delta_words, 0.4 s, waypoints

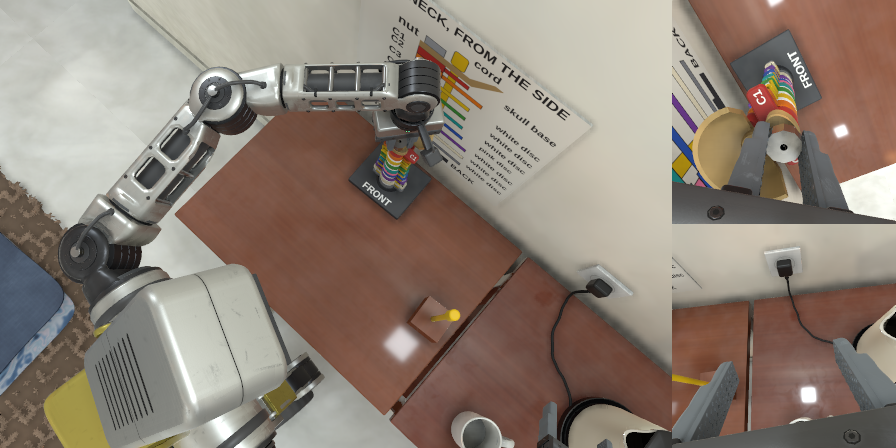R 352 760 -129, 39 73 56, 82 0 -57, 80. L 120 851 355, 0 100 0, -99 0 -14, 25. Base. Camera 1117, 0 97 23, 100 0 0

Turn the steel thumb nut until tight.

R right 0 L right 1 away 1 cw 48 close 10 B500500500
